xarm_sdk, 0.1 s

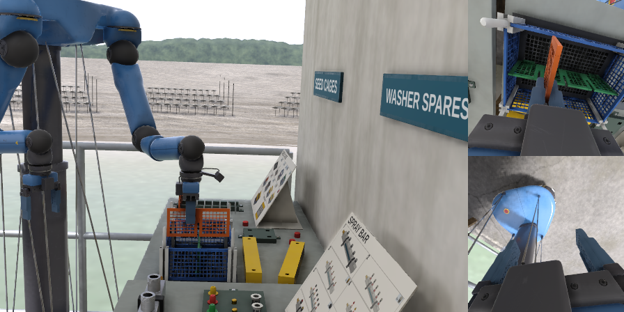R 165 -216 995, 0 0 -100, 0 -100 0, 94. L 578 14 998, 0 1 -100, -62 79 1, 8. Base. Camera 1493 -1158 1459, -54 83 -17, 83 55 4
right.set_servo_cartesian([165.3, -216.0, 994.7, 180.0, 0.0, 0.0])
right.set_gripper_position(850)
left.set_servo_cartesian([577.7, 13.7, 998.3, 179.5, 0.2, -141.8])
left.set_gripper_position(77)
base.move(0.0, 0.0, 0.0)

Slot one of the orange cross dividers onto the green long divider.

right.set_servo_cartesian([164.9, -215.4, 994.9, 180.0, 0.0, 0.0])
left.set_servo_cartesian([585.7, 7.0, 998.0, 180.2, 0.0, -143.3])
left.set_gripper_position(0)
base.move(-0.1, 0.0, 0.0)
